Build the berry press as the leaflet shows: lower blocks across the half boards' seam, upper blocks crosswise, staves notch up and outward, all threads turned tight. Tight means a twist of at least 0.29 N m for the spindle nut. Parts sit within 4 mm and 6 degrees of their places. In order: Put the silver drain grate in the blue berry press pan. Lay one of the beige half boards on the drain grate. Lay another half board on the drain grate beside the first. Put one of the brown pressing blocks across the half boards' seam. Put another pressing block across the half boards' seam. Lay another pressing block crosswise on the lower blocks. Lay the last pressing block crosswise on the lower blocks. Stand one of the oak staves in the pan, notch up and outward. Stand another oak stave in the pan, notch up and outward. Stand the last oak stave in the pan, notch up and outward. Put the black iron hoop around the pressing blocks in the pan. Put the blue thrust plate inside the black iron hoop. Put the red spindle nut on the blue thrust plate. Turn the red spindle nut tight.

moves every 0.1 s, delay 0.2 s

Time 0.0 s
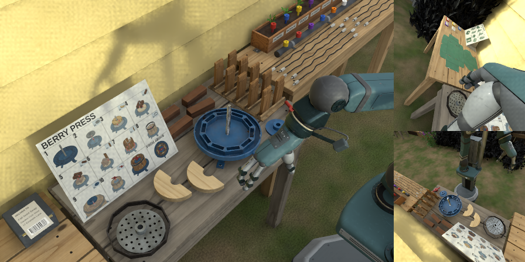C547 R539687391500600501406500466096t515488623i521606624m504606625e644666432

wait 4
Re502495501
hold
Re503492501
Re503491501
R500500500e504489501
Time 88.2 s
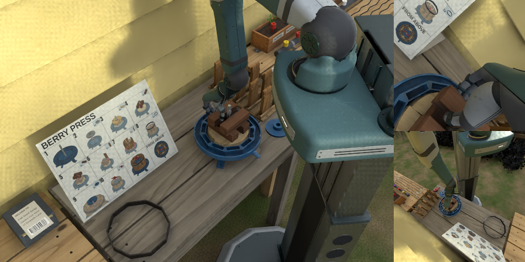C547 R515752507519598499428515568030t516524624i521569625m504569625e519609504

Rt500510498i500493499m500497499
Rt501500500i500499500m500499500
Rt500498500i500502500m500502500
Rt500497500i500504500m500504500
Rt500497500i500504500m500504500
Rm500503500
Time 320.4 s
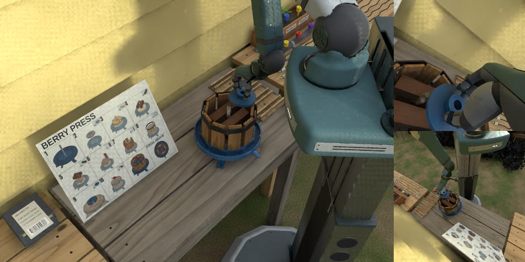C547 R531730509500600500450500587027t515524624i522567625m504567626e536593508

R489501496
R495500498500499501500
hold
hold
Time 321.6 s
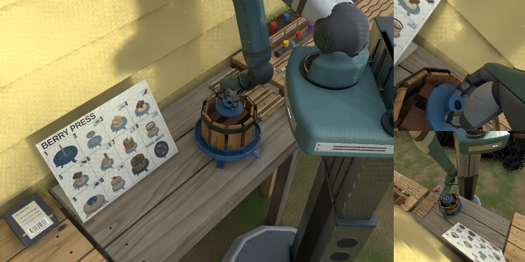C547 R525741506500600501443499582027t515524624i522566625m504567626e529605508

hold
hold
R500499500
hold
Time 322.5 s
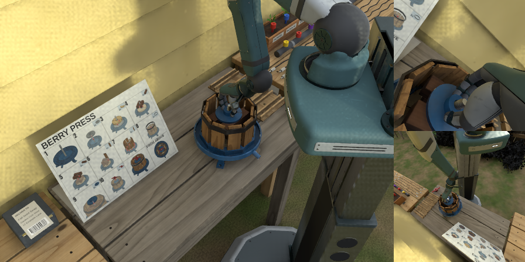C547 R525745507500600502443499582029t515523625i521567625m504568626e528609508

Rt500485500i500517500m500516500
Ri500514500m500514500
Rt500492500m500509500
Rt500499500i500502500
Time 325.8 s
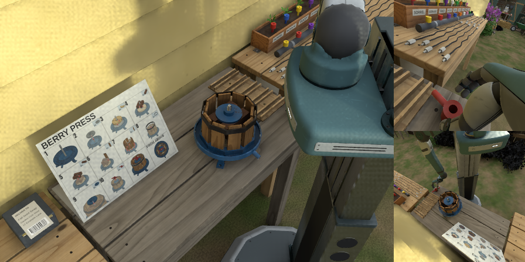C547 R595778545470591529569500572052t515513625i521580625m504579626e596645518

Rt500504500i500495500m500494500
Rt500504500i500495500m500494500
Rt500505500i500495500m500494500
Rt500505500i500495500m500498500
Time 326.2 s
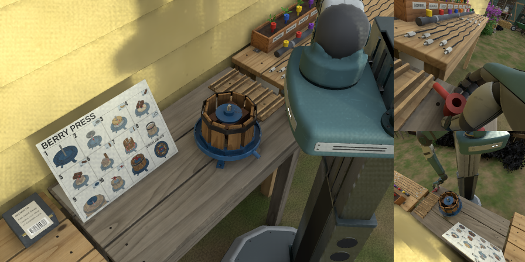C547 R595782545470591529569500572041t515517625i521574625m504572626e596648517

Rt500506500i500495500m500500499
Rt500501500i500495500
Rt500506499i500497499m500496499
Rt501516496i499491497m500493498
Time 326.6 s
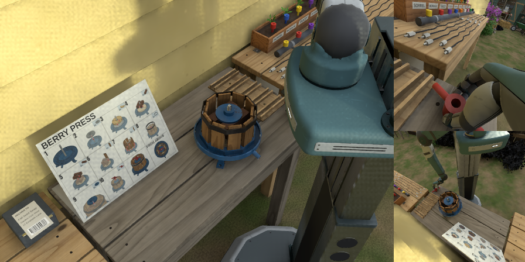C547 R595782545470591529569500572033t516521625i521569626m504570626e596648517

Rt502525492i499485495m500490497
Rt502527492i499484495m500490497
Rt502527492i499483495
hold
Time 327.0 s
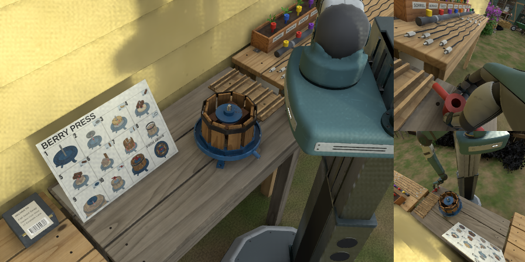C547 R595782545470591529569500572029t516523624i521567625m504568625e596648517

hold
R500491500
R499480499
R490466495501498500500
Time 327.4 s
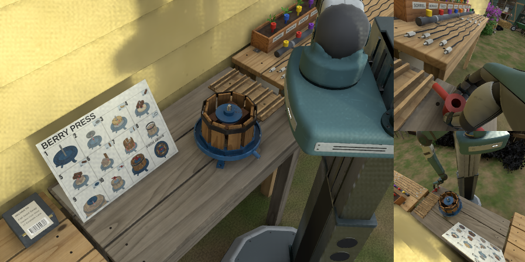C547 R595781545470591529569500572029t515523624i521567625m504567625e596647517

R478456488501495500500
R465452482500492500500
R458451478500490501500
R453453477500488501500
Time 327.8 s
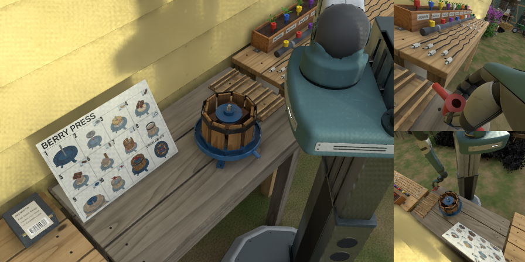C547 R589767541469591528566499575029t515523624i521567625m504568625e592633521

R451454476500487501500
R449455475500485501500
R449457474500484501500
R447461474500483501500
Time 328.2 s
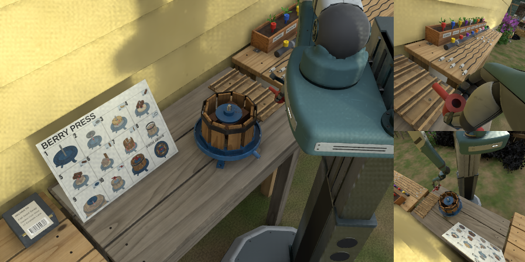C547 R571748531464591522552500585029t515523624i521567625m504568625e576617524

R444465472500481501500
R441473470500479500500
R440481470500478500500
R447491473500480501500
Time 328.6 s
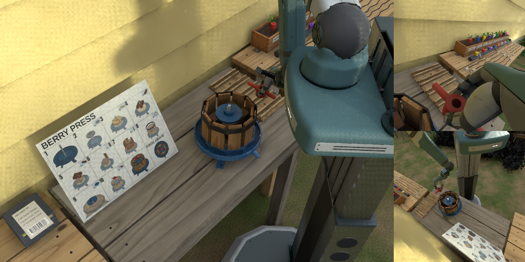C547 R546731518459591511525500597029t515523624i521567625m504568625e555604519

R456499477500484501500
R469504483500488500500
R479505488500492500500
R489504493500496500500
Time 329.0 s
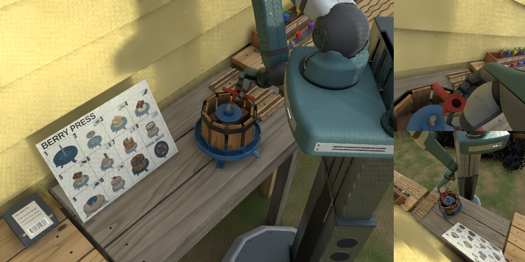C547 R530729509458591502504500600029t515523624i521567625m504567625e536603512

hold
hold
hold
R499500500500499500500
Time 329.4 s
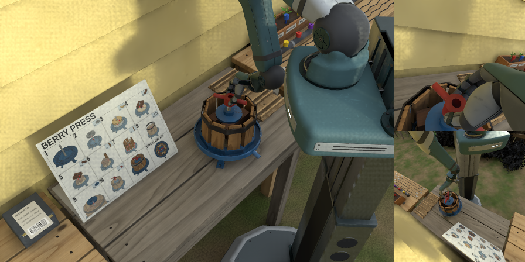C547 R526731507458591500498500600029t515523624i521567625m504568625e533604511

R498502501499498498500
R499504501499497497500
R499505501
R500505500500499499500
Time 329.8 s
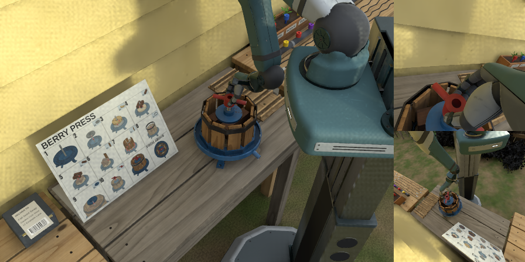C547 R526732507460592498496500600029t515523624i521567625m504568625e533604510

R500505500
R500504500
R500503500m501489496
R501498500
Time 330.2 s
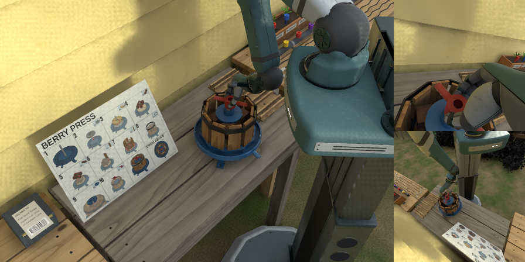C547 R525734507461592498495500600027t516523625i521565625m504567625e533606511

hold
Rm500491497
hold
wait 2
R501499500
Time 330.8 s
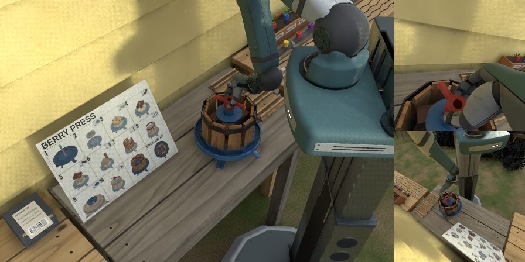C547 R525734507461592498495500600028t517523625i521565625m503567625e533606511

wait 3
Rt500523493i500488496m501493498
R501498499500500500500t500510498i500495499m500497499
R498490498500499500500t500499500i500501500m500501500
R495482496500497500500t500497500i499503500m500503500
R492477494500497500500t500495500i500504500m500504500
R492479493500497500500t500491499i500511500m500510499
R494487496t499494499i500510500
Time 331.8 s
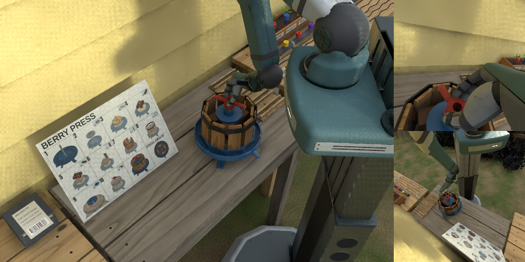C547 R524728506461592497492500600034t517520625i521568625m503571626e532600508

Rt499497500m501506500
Rm501501500
Rt499501500
hold
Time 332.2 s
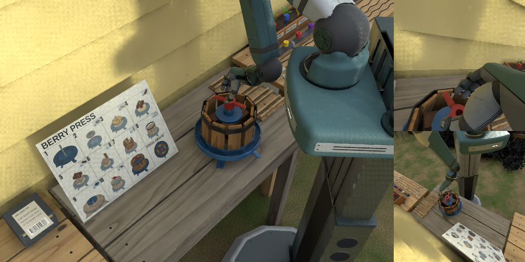C547 R522725505461592496490500600049t516514624i521578625m504579625e531596507

hold
Rt504502501i500504500m500501501
Rt528515499i501519499m500512503
Rt549538487i503541491m500538500
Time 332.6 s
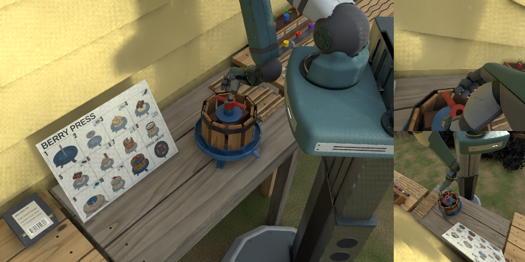C547 R522725505461592496490500600048t516516624i521579625m504579625e531596507

Rt548558469i505555476m500558487
Rt520566456i504543474m500555477
Rt492553462i503521483m500529483
Rt485530478i501508491m500511491
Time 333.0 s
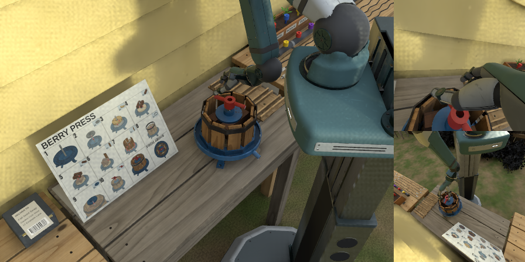C547 R522725505461592496490500600053t572561605i525629610m504629621e531596507

Rt494509492i499500501m500501499
Rt497494505i493478519m500478513
Rt492479513i490445530m500431515
Rt481466512i493420522m501405481
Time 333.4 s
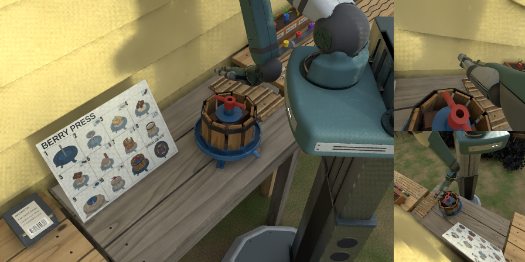C547 R522725505461592496490500600025t561599577i524637605m504642612e531596507

Rt470458501i498435508m502427454
Rt473465495i500464498m501468456
Rt481476494i500487498
Rt492490496i500497499m501499493
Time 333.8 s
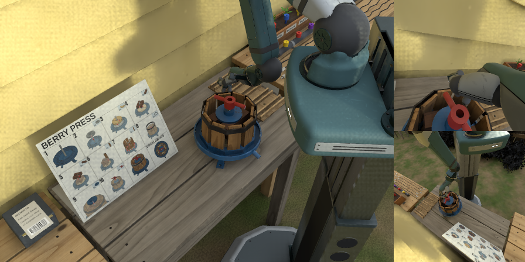C547 R522725505461592496490500600000t532556585i517556627m505545581e531596507

Rt496497497
R499500499501497498500t498498498i500496499
R496500499502493496500
R492501498505487492500i500498500
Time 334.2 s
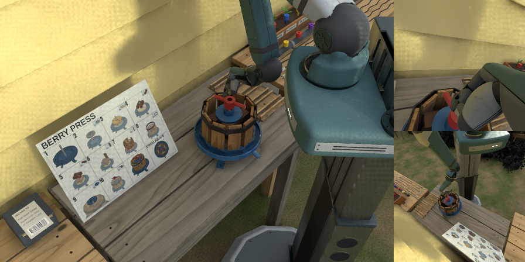C547 R522725505462592496489500599000t522545581i517550625m506544575e531596506

R489502497509479487500t499500500
R486503496511473484500
R485503496512471483500
R486506496511474485500i500499500
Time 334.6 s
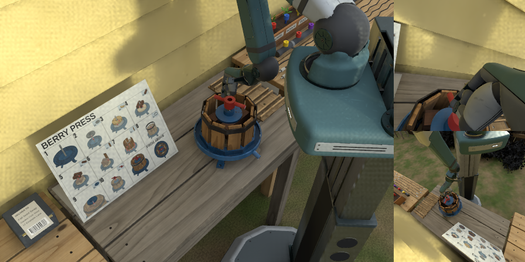C547 R520726504475597498467494594000t521544580i517548624m506544575e527594503

R490511496508481490500
R494516497504489494500i500500501
R497519499
R499516508500501500500
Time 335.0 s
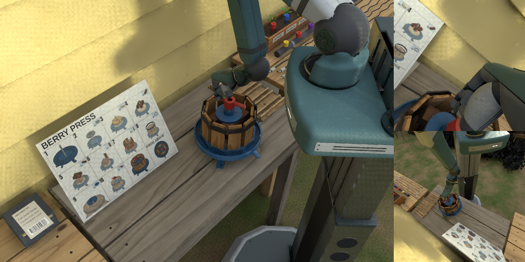C547 R515730503493600506437491577000t521544580i517547624m506544575e523596500

R499508523500505500500
R504501533500507500500
R514500533500509500500
R525500527500511500500
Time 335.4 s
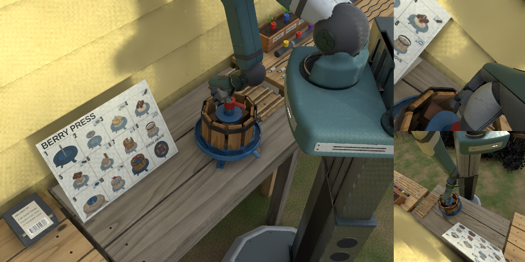C547 R515735511495600507440492579000t521544580i518547624m506544575e525599504

R533500518500511500500
R538500506500511500500
R538500493501509500500i499502501
R533500481501506500500
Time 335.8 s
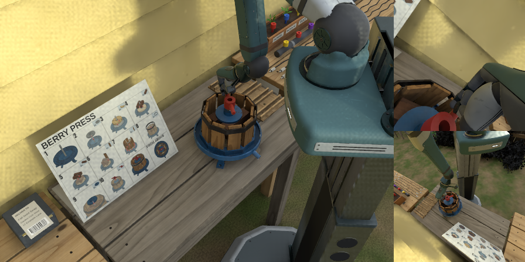C547 R525735519496600507451492587000t521544580i518547624m506544575e536599511

R525501471
R513501466500499500500
R500501463500494500500i500499500
R487501466500490500500
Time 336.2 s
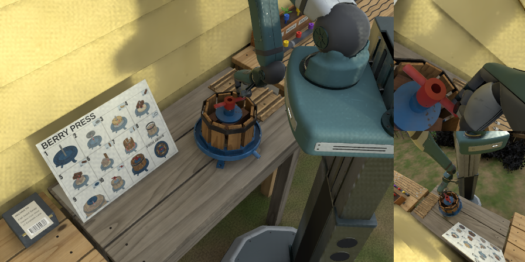C547 R537735510496600508457491590000t521544580i517550625m506544575e539605514

R476501471500486499500i500498499
R468501481499486500500i500497499
R463500492499487500500i500498499
R463500506500491500500
